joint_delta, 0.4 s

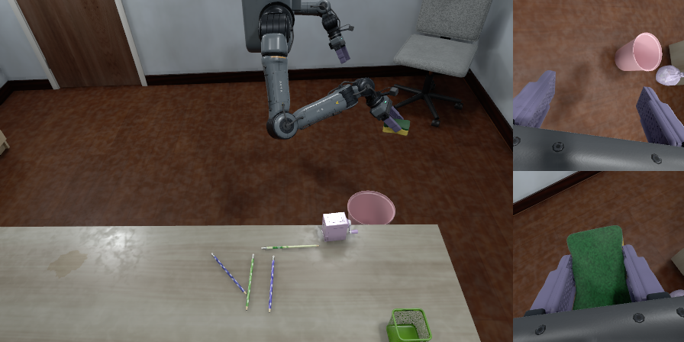R joints 2 40 -26 120 9 -71 -132, 522 -290 817, 71 -20 -67, -26 -97 0, 54. L joints -32 45 22 119 -63 -14 -107, 349 349 755, 44 -43 -79, -27 -90 34, 94. Torso joints 345. Base. Camera 178 -1548 1768, -14 70 -70, 99 12 -7

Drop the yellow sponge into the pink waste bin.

R499496509506491493500499 L499503506507494501509500 T457
